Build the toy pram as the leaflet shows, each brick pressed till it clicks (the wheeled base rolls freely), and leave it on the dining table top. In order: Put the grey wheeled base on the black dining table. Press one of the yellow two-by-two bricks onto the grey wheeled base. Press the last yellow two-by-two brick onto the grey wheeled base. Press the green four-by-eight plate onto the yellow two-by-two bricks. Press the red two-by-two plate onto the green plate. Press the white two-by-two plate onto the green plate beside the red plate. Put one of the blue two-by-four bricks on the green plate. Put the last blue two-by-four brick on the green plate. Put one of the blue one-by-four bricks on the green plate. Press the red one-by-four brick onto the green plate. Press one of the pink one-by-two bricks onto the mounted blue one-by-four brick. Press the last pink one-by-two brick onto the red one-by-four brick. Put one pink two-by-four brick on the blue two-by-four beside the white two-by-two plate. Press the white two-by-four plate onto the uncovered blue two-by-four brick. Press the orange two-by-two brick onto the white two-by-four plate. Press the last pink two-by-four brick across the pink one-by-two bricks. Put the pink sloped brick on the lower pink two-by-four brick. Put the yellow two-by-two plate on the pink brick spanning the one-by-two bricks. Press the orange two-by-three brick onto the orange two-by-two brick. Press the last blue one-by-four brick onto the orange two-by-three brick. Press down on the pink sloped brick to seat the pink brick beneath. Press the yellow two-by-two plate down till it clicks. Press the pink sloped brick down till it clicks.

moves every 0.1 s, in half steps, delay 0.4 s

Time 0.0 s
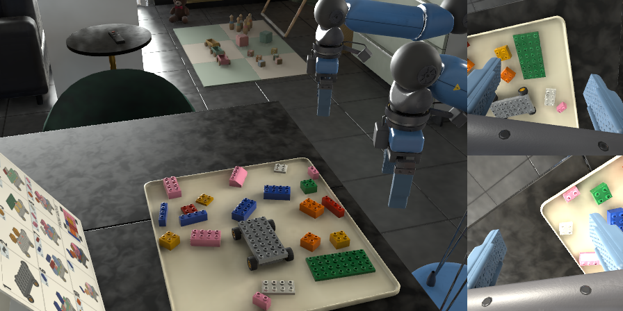C532 R552653550500600500487500401094e631600564 L568642447500600500487500401094e643608461

hold
B501499501
B504497503
B508493506
B512490509
B516487512
B520484514
L498500502 B523481516
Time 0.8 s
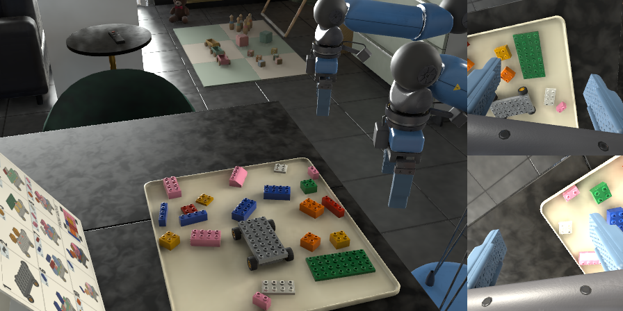C532 R552653550500600500487500401094e630600564 L568642447500600500488500401094e642608462

B526479519
B529477521
B531476523
B533474524
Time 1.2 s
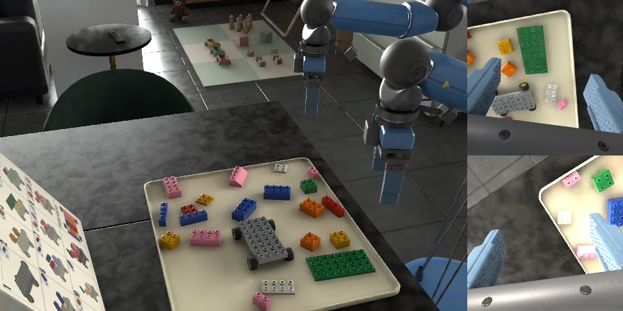C532 R544653552500600500491500400094e623600569 L564642449500600500491500400094e638608466

B535472526
B536471527
B537471527
B538471527
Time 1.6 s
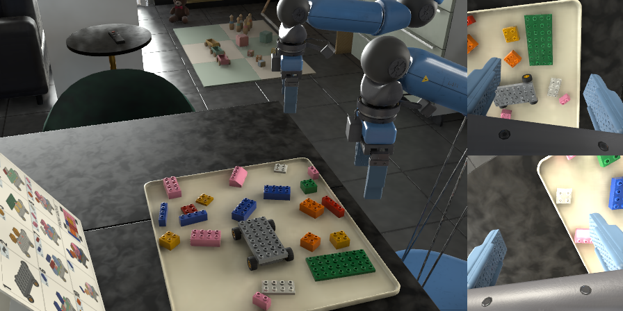C532 R530653555500600500498500400094e608600576 L557642453500600500498500400094e630608475

B538471528
B536471527
B535471526
B535472525
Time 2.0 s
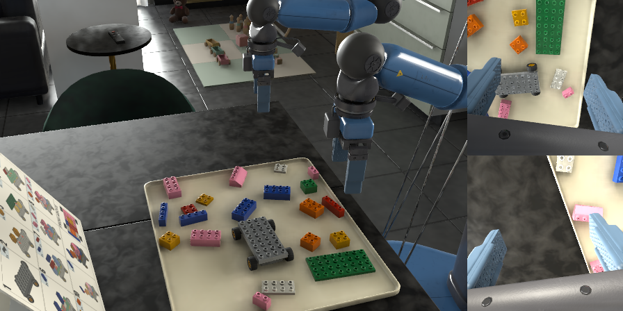C532 R512653557500600500506500400094e589600584 L548642458500600500506500400094e619608485

B533474525
B530476523
B528478521
B525480518
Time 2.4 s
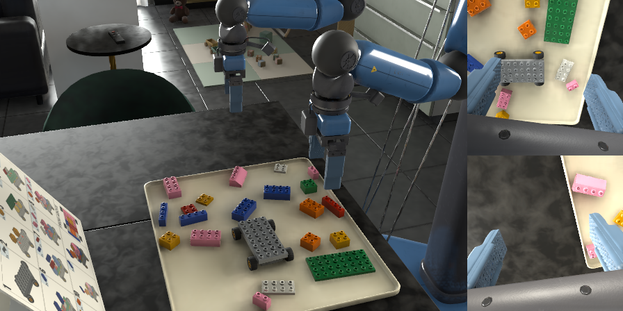C532 R495653557500600500514500401094e569600590 L538642461500600500514500401094e607608494

B522482516
B518485514
B515488511
B511491508
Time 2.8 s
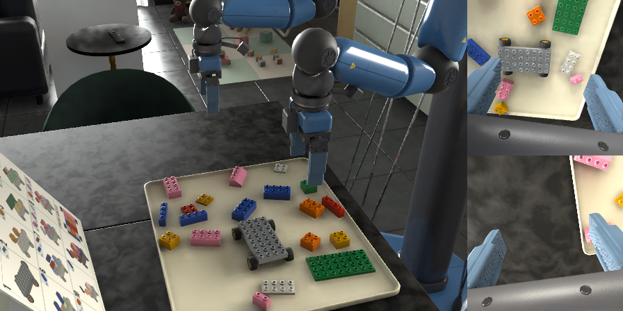C532 R481653556500600500521500402094e552600595 L530642463500600500521500402094e597608501

B507494505
hold
hold
hold
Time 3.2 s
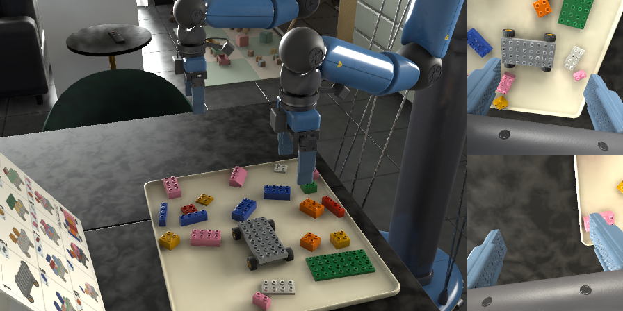C532 R472653555500600500525500403094e541600596 L526642465500600500525500403094e590608505

hold
hold
hold
R509500518500498500500 L492516504500512500484
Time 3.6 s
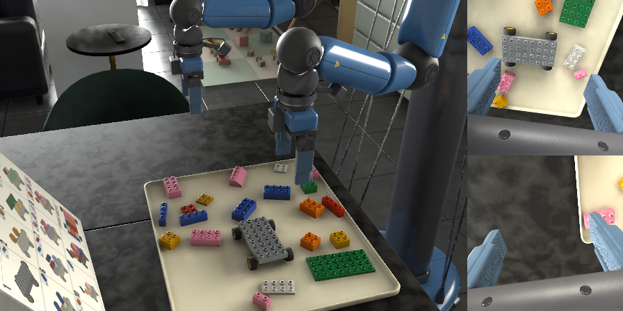C532 R471653554500600500525500403094e539600597 L525642465500600500525500403094e588608506

R522496537500496500500 L488534504500528500500
R536494558500492500500 L485548508500546500500
R546492576500488500500 L482556509500560500500
R555492590500486500500 L480556508500568500500
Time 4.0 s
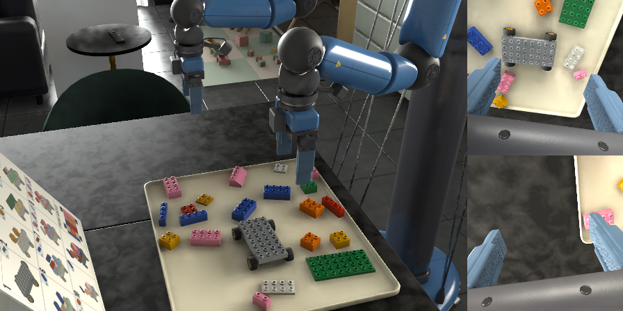C532 R472653555500600500526500403094e539600597 L525642465500600500524500403094e589608506

R557492597502482501500 L480552508499570502500
R557492601502478501500 L480550508499570502500
R559492602502478501500 L483550507500570500500
R560492600502478501500 L481550506500570500500
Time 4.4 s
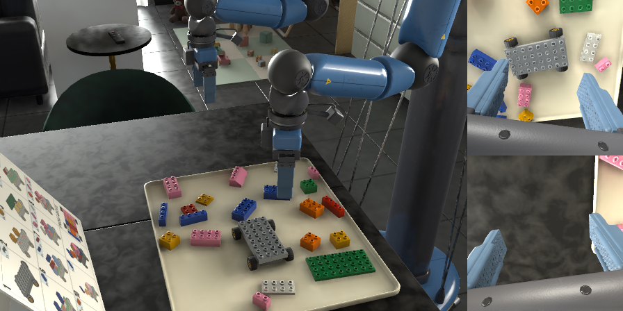C532 R480651569500600500532500405094e548605605 L521653466501600500487501401078e588608507

R560492600501476498500 L480552508499570502500
R560492600501476498500 L480554508499568502500
R557492601502478501500 L480556508500562500500
R559492602502480501500 L483546507500546500500
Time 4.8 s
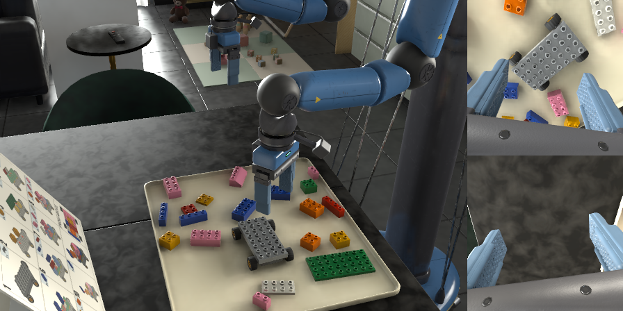C532 R493650591499600500547501412094e565609615 L517665468501600501438501422078e587608506

R558492599502482501500 L488532504499528502500
R553494589502484501500 L493516502499512502500
R544494576503488499500
R531496554503492499500 L500498500500500500500
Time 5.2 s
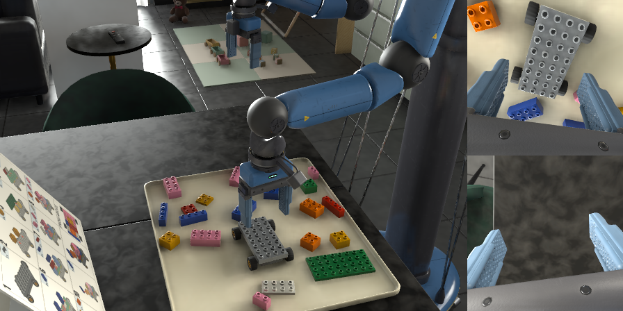C532 R506648613499600500561500421094e581609620 L513677470501600501408501460078e583607505

R517498533
R508500515
hold
R499500502
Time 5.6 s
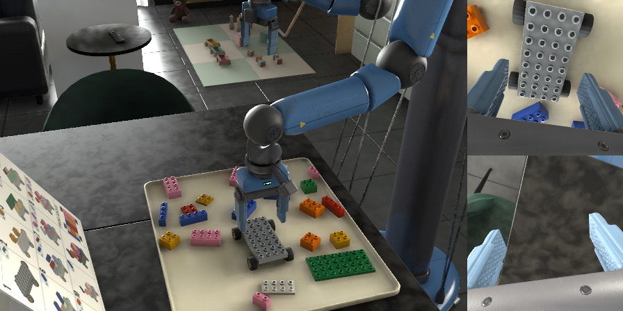C532 R516646630498600499569501428094e593608616 L511680470500600500405500468078e582607505

hold
hold
hold
L501514498
L501532496
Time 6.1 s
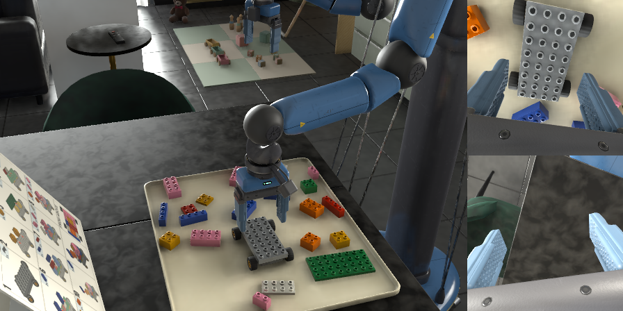C532 R518646633499600500570501428094e594607614 L511680470500600500405500468078e582607505

L502544494
L501548496
L503540499
L502526501499500502460
L500512500499500502460
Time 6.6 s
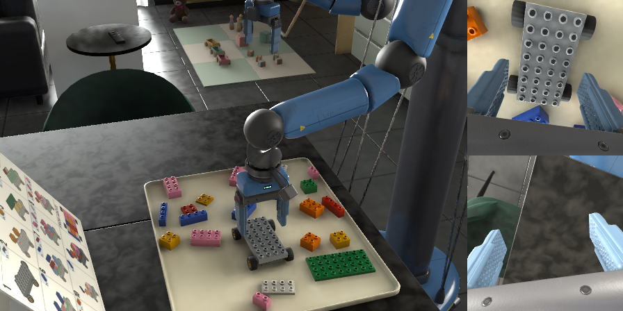C532 R518646633499600500570501428094e594607614 L512683470500600500405500468078e581607504

L500506500500500500460
hold
hold
L500500500500500500460
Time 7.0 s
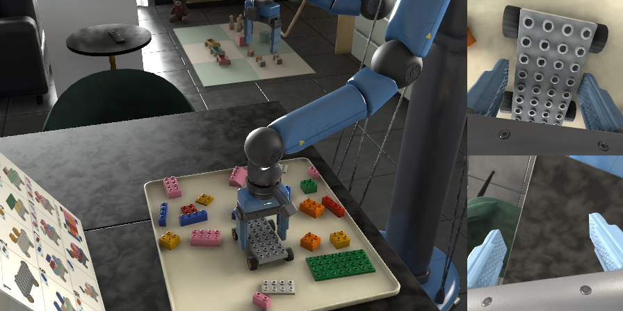C532 R518646633499600500570501428094e594607614 L512692469500600500405500468078e579606503

L500500500500500500490
L500500500500500500490
L500500500500500500490
hold
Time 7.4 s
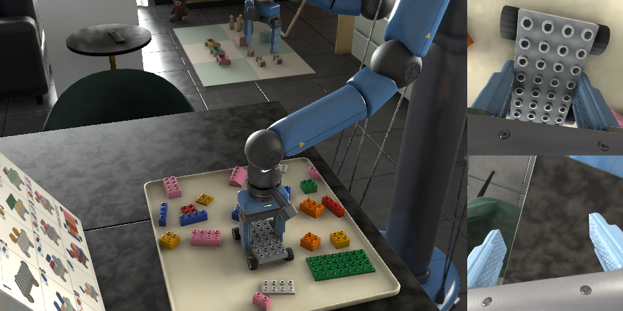C532 R518646633499600500570501428094e594607614 L512693469500600500405500468063e579606503

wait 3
L500480500
L500458500
L500434500
L502414501
L502400501
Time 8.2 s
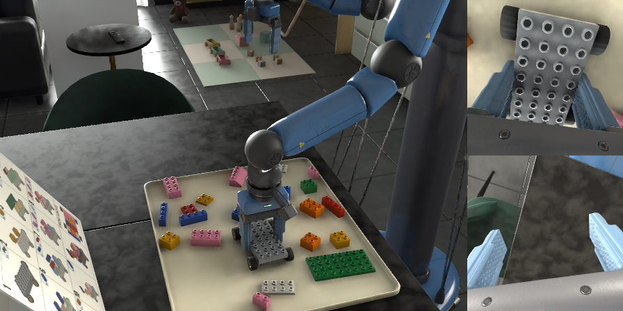C532 R518646633499600500570501428094e594607614 L512693469500600500405500468062e578606503

L500396500
L500400500
L500410500
L500430500
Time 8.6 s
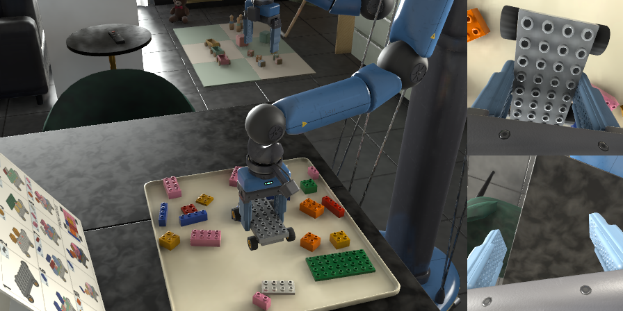C532 R518646633499600500570501428094e594607614 L512677469499600500405499468062e582607505

L500454500
L500476500
hold
hold
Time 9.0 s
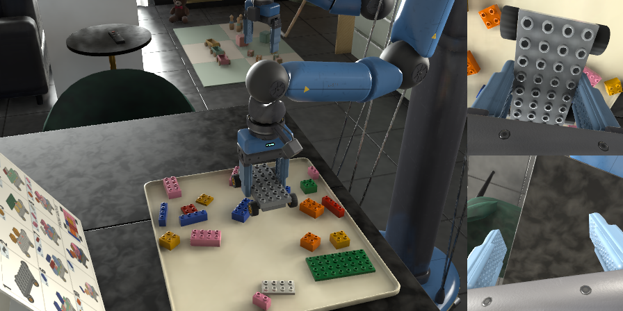C532 R518646633499600500570501428094e594607614 L512656469499600500405499468062e583607505

hold
R500502500 L500504500
R500514500e500514500 L500514500e500514500
R500528500e500530500 L500528500e500530500
R500540500e502540501 L500540500e500540500
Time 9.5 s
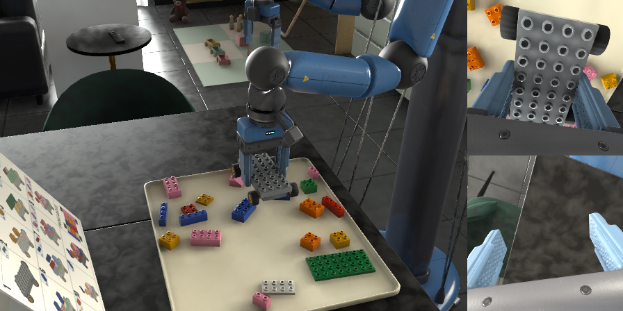C532 R518646633499600500570501428094e594607614 L512652469500600500405500468062e582607505

R500550500e503540499 L500548500e502542501
R500550500e503540499 L500548500e502542501
R500542500e502540501 L500542500e500540500
R500538500e500540500 L502538501e500540500
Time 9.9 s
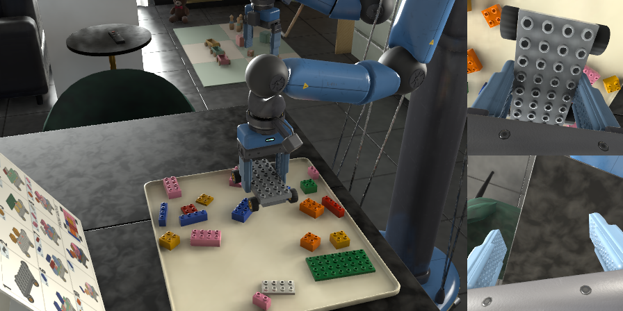C532 R518651633499600500570501428094e594610614 L512656469500600500405500468062e582610505

R500536500e500540500 L502536501e500540500
R502538501e500540500 L500538500e500540500
R500540500e502540501 L500540500e500540500
R500538500e500540500 L500538500e500540500
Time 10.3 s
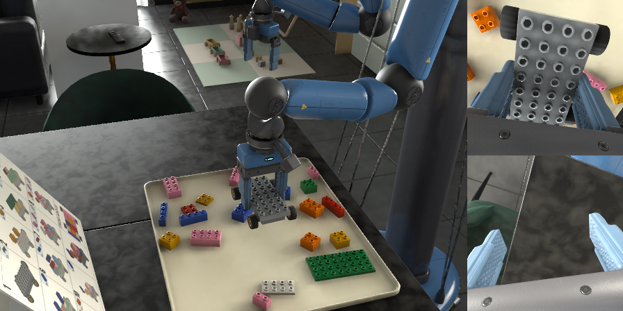C532 R518661633499600500570501428094e594619614 L512667469500600500405500468062e582619505

R500538500e500540500 L500538500e500540500
R500534500e500540500 L500532500e498540499
R500524500e497538501 L500522500e498538499
L500508500
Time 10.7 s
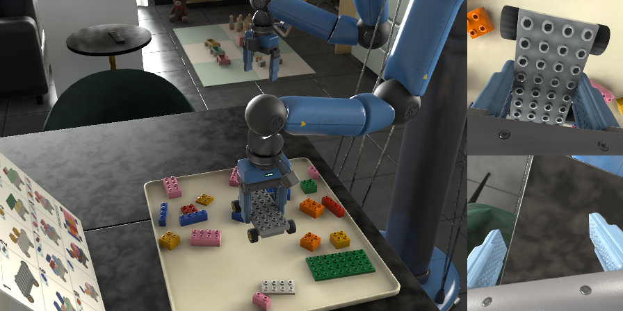C532 R518670633499600500570501428094e594628614 L512676469500600500405500468062e582628505

hold
R502500501
hold
hold
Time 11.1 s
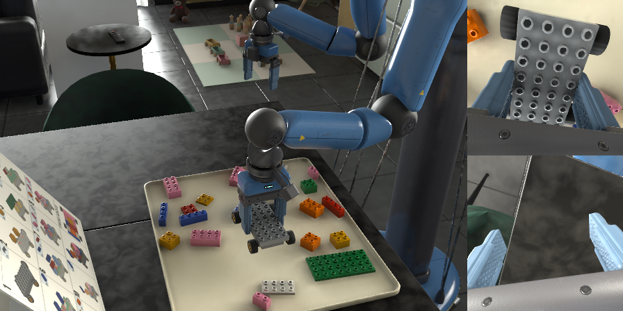C532 R518676633499600500570501428094e594637614 L512682469500600500405500468062e582637505

L495500515
L489500532
L483500551
L477500564500502500500
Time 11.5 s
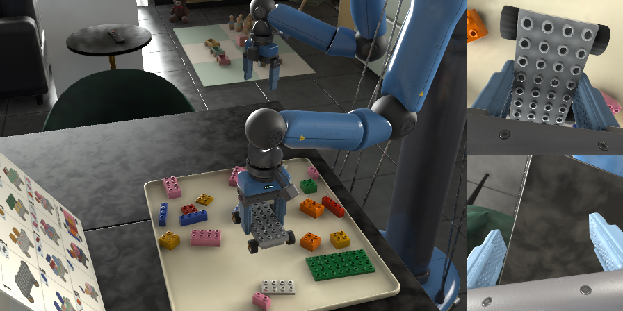C532 R518676633499600500570501428094e594637614 L512682469500600500405500468062e582637505

L472500579
L467502594
L464502604500502500500
L462500608
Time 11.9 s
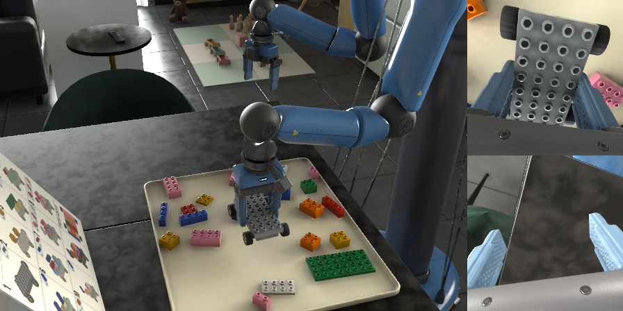C532 R518676633499600500570501428094e594637614 L509682477500600500405500468062e582637506

L459500611502502501500
L459500611502502501500
L461502611502504501500
L462500610
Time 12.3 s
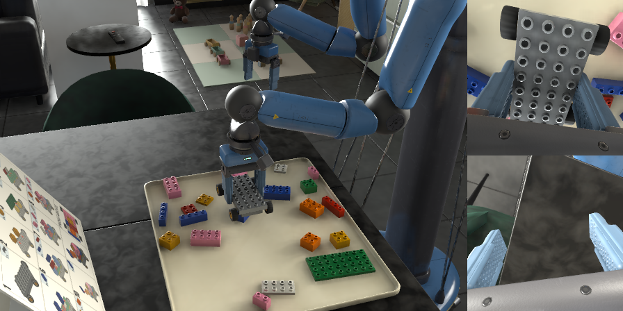C532 R518676633499600500570501428094e594637614 L502682498500600499405500469062e580637510

L459500611502502501500
L459500611502502501500
L460500609
L460500609500502500500
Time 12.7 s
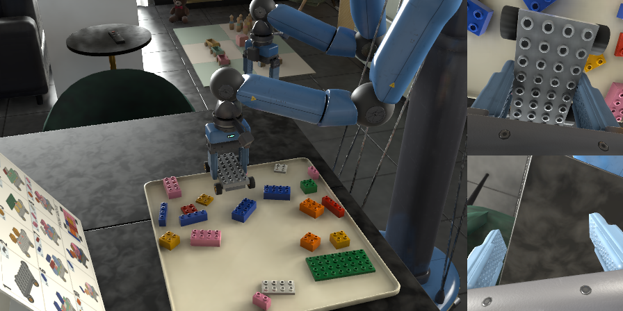C532 R518676633499600500570501428094e594637614 L493683523500600500404500471062e573635516

L462500610
L463502606502502501500
L465512592
L472524573
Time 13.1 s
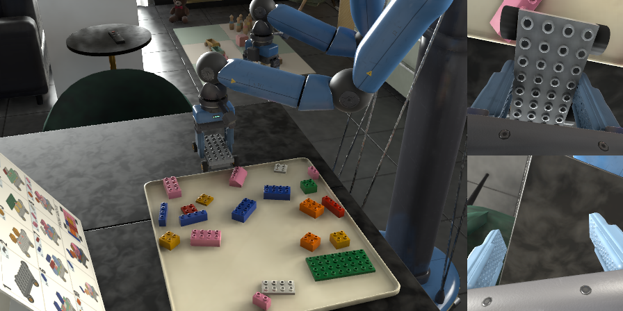C532 R518676633499600500570501428094e594637614 L484683547500600500404500472062e562630524

L483536545
L493544521
L498538506
L498524499
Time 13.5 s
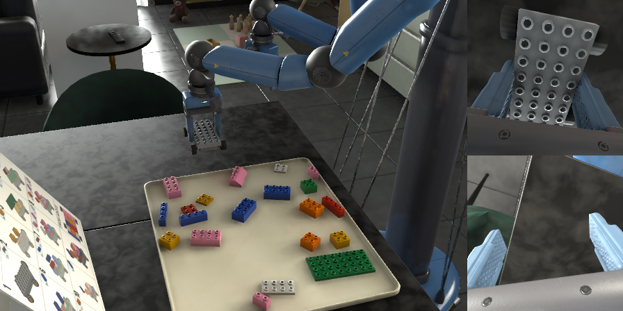C532 R518676633499600500570501428094e594637614 L477685568501600500404500474062e551621536

L499510497
hold
L501502498500502500500
hold
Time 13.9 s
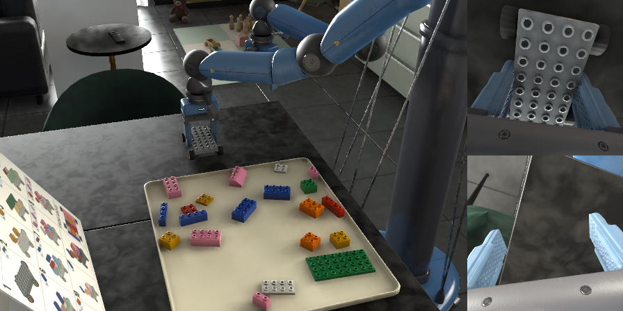C532 R518676633499600500570501428094e594637614 L475694573500600500404500474062e545616540

hold
hold
hold
L500502500500500500510
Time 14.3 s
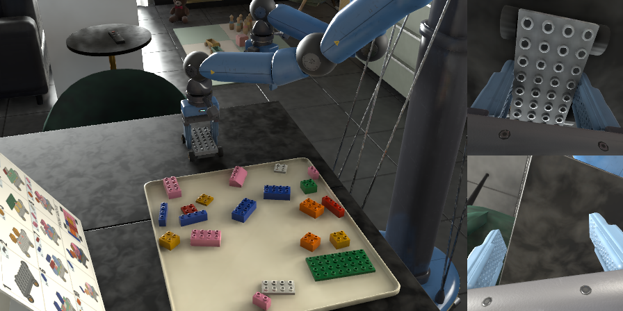C532 R518676633499600500570501428094e594637614 L475694573500600500403500474062e545615540

hold
hold
hold
hold
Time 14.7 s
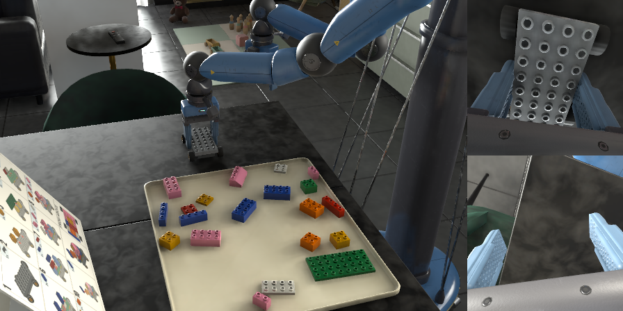C532 R518676633499600500570501428094e594637614 L475694573500600500403500474062e545615540

hold
hold
L500488500
L500476500
L500470500
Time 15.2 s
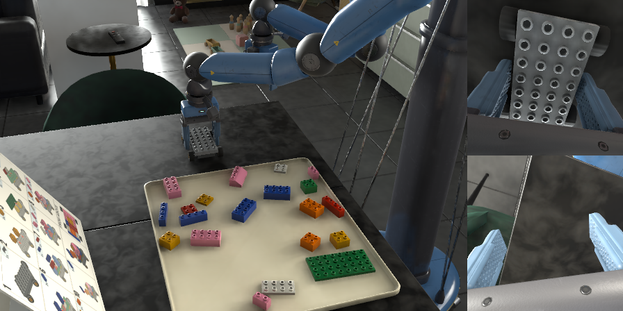C532 R518676633499600500570501428094e594637614 L475694573500600500403500474072e545615540

L503468497
L514468482
L530474461500500500473
L550486437500498500500
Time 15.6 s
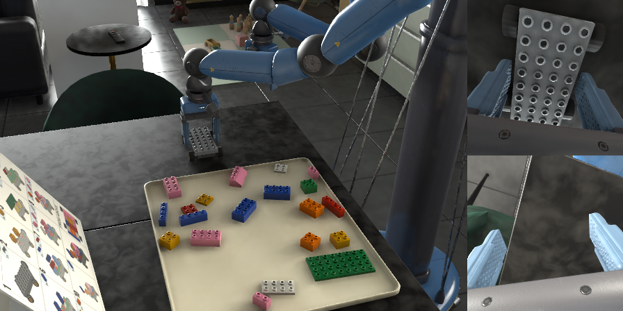C532 R518676633499600500570501428094e594637614 L475691573500600500403500474072e546616540

L567494417
L578498406
L577500401498498499500
L577502401
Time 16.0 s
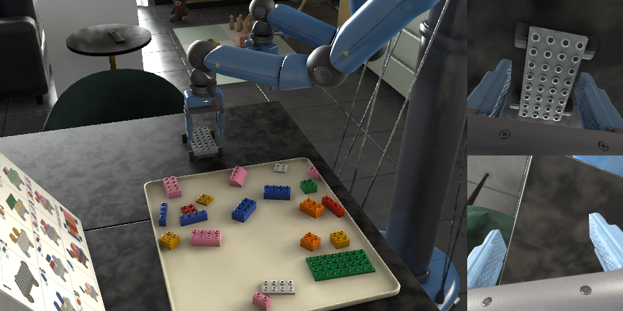C532 R518676633499600500570501428094e594637614 L479685567500600500403500474071e551621537

L578500404501498498500
L578500404501496498500
L579500402
L577500401498498499500
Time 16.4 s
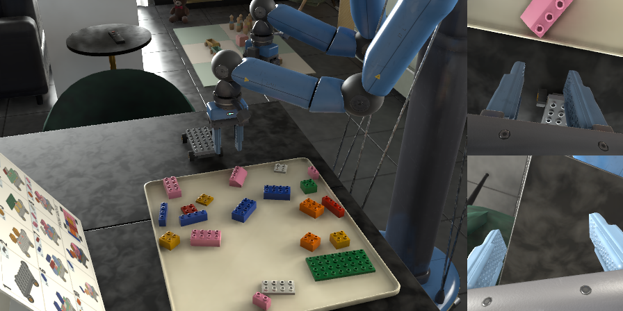C532 R518676633499600500570501428094e594637614 L495684547499600500404499473045e569633525

L577500401498498499500
L579500402498496499500
L578500404
L576500403498498499500
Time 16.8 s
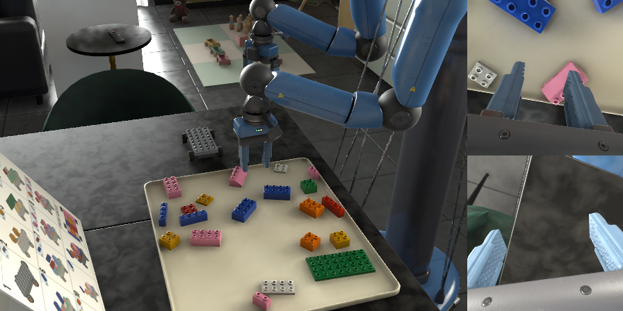C532 R518676633499600500570501428094e594637614 L512684526500600501404500471045e588639517

L576500403498498499500
L577500401498498499500
L576500403498498499500
L569500411
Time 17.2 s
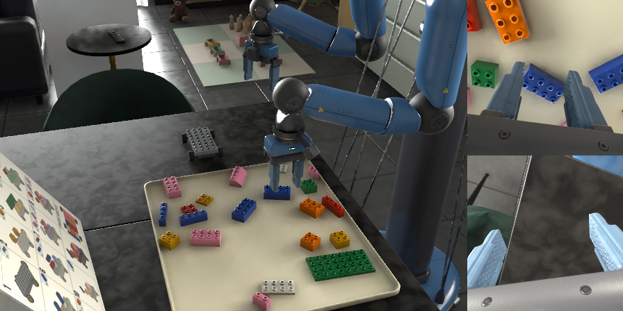C532 R518676633499600500570501428094e594637614 L529683505499600501405500469045e605639515

L561500425499498497500
L546500444
L530502461
L515502480498500499500
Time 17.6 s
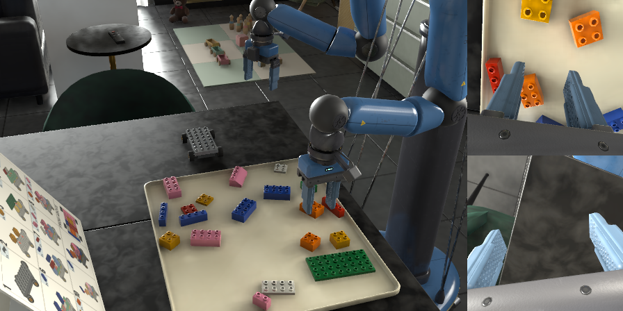C532 R518676633499600500570501428094e594637614 L546683484499600501405500467045e614638521

L504500493
hold
hold
L499514497
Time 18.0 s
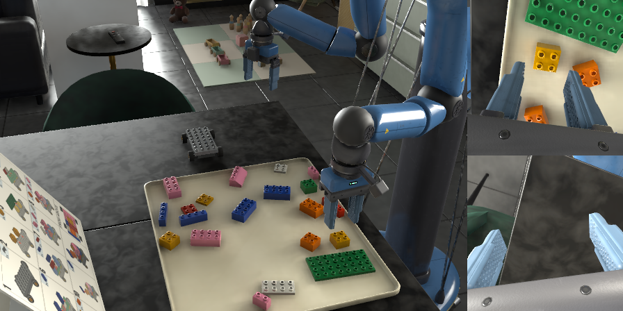C532 R518676633499600500570501428094e594637614 L554683474500600501406500467045e613638525

L499530497
L500542500
L500546500
L498538499
L498524499498498499460
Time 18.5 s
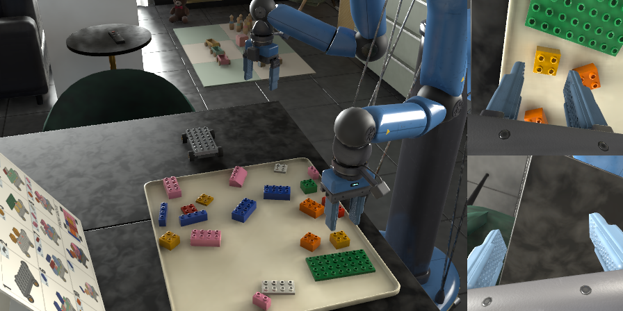C532 R518676633499600500570501428094e594637614 L554684473500600500406500467045e613638525

L500512500498498499460
L502506501500500500460
L500502500499502502463
hold
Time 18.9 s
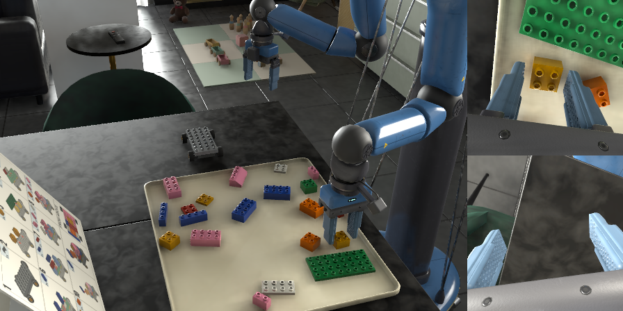C532 R518676633499600500570501428094e594637614 L554694473500600500406500467045e614638526

L500502500500500500500
hold
hold
hold
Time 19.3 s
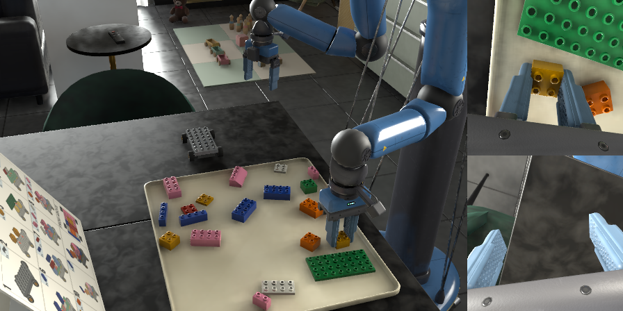C532 R518676633499600500570501428094e594637614 L554695473500600500406500466030e614638526

L500488500
L500470500
L500454500
L501446498
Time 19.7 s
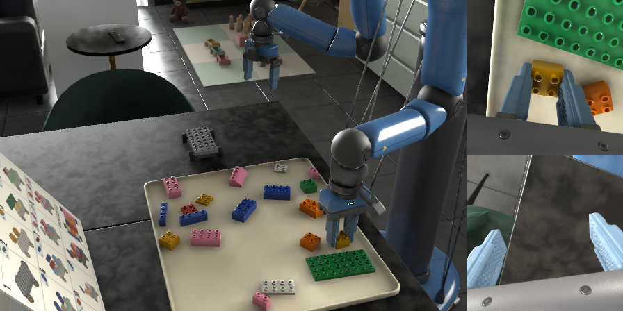C532 R518676633499600500570501428094e594637614 L554695473500600500406500466030e614638526

L501452498
L500466500
L500482500
hold
